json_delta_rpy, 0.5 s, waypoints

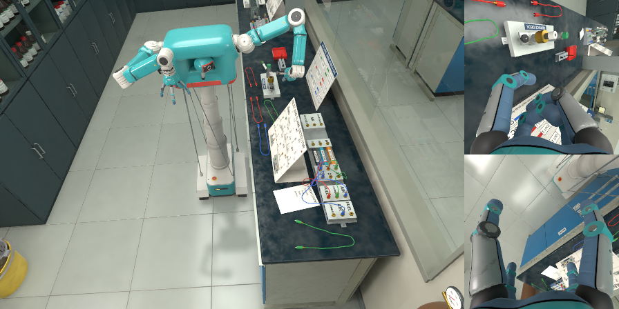R 401 -120 1290, 0 0 -100, 0 100 0, 126, tips 0 -73 123, 72 0 123, 0 72 123, -72 0 123. L 55 532 1103, -77 -12 -63, -43 -62 65, 0, tips 0 -17 96, 20 0 123, 0 17 68, -19 0 123. Base. Camera 1710 215 2226, -67 -4 -74, 4 100 -8

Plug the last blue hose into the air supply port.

{"right": {"position": {"x": 0.1, "y": 0.0, "z": 0.0}, "thumb": {"thumb_x": 0.0, "thumb_y": 0.1, "thumb_z": 0.0}}, "left": {"position": {"x": 128.1, "y": -115.2, "z": -82.9}, "rotation": {"roll": -14.9, "pitch": -7.9, "yaw": -19.4}, "thumb": {"thumb_x": 0.0, "thumb_y": -5.9, "thumb_z": -11.0}, "index": {"index_x": -0.1, "index_y": 0.0, "index_z": 0.0}, "middle": {"middle_x": 0.0, "middle_y": 0.9, "middle_z": 10.6}, "ring": {"ring_x": -0.1, "ring_y": 0.0, "ring_z": 0.0}}, "base": {"forward": -0.1, "left": 0.0, "turn_left": 0.0}}
